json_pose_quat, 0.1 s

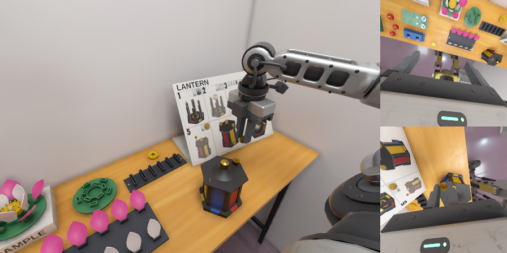R 327 -426 183, 0 -1 -100, -99 13 0, 19. L 400 140 469, 0 0 -100, 0 -100 0, 110. Base. Camera 109 -56 483, 65 -52 -55, -63 -78 0
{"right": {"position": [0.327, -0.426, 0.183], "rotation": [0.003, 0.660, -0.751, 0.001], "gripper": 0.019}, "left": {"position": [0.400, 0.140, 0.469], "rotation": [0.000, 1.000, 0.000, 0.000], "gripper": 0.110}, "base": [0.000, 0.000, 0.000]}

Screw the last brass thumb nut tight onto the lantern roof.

{"right": {"position": [0.324, -0.398, 0.183], "rotation": [-0.001, 0.761, -0.648, 0.001], "gripper": 0.000}}
